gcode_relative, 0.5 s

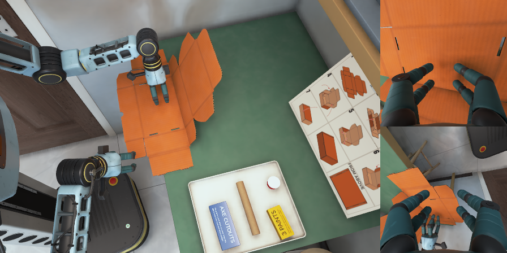R 301 -54 85, 36 31 -88, -86 48 -19, 50, tips 18 -33 131, 19 33 131, -19 34 131, -19 -33 132. L 495 144 35, -5 -26 -96, 17 95 -26, 36, tips 19 26 131, 19 -26 131, -19 -26 131, -19 26 131. Base. Camera 410 -405 901, 14 41 -90, 92 -40 -4

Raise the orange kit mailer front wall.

T1 G91 G1 X0.0 Y0.0 Z0.0 A0.0 B0.0 C0.0 S50.2
T2 G91 G1 X0.9 Y0.2 Z-0.5 A0.0 B0.0 C0.0 S36.6
M100 (base) -0.6 0.7 0.0
